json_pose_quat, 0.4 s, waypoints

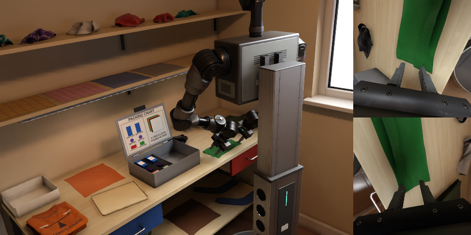R 397 -171 820, 56 13 -82, 80 18 57, 36. L 351 38 820, 56 12 -82, -80 -18 -57, 36. Base. Camera -1119 1072 1746, 82 -44 -36, -50 -86 -7
{"right": {"position": [0.397, -0.171, 0.820], "rotation": [0.187, 0.597, 0.744, 0.235], "gripper": 0.036}, "left": {"position": [0.351, 0.038, 0.820], "rotation": [0.234, -0.744, 0.597, -0.188], "gripper": 0.036}, "base": [0.000, 0.000, 0.000]}

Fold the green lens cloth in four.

{"right": {"position": [0.374, -0.180, 0.856], "rotation": [0.185, 0.598, 0.745, 0.229]}, "left": {"position": [0.330, 0.032, 0.855], "rotation": [0.221, -0.764, 0.576, -0.187]}}
